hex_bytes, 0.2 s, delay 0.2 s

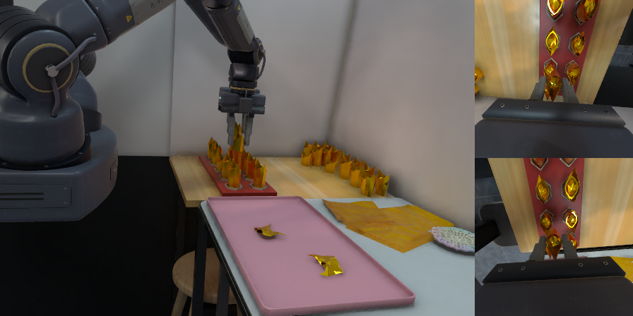R 20 207 1046, 0 100 0, 97 0 24, 32. L 15 206 1213, 1 100 0, -97 1 -25, 32. Base. Camera 322, 2 24 97, 100 -8 0

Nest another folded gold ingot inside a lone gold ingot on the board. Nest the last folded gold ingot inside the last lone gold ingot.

97D7B981380280A7E4B736DF7D08077FB80D820B76800800800
